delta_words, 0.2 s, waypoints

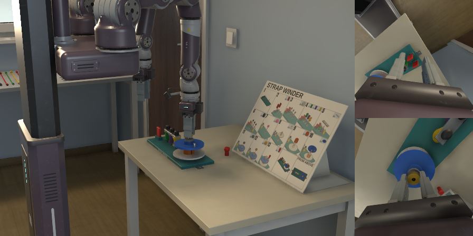R 42 537 1640, -1 100 0, 29 0 96, 29. L -136 460 1868, 0 100 -1, 34 1 94, 41. Base. Camera 629, 0 28 96, 100 0 0

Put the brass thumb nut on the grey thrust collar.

R down 1 away 3 cw 26 close 29 L away 1 tipaway 0 B500500500
